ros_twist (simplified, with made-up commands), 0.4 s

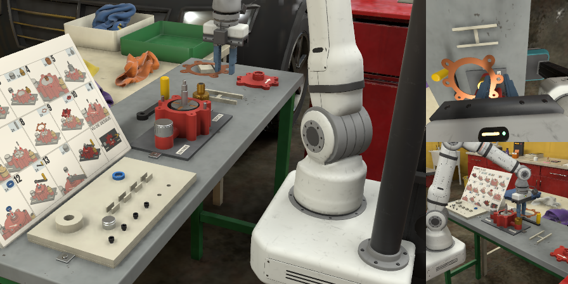R 415 -271 112, 0 -1 -100, -100 0 0, 29. Camera -94 989 558, 35 -83 -44, -92 -40 1

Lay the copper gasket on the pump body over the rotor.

twist: {linear: {x: -0.014, y: 0.244, z: 0.070}, angular: {x: 0.00, y: 0.00, z: 0.00}}
gripper: {position: 0.000}
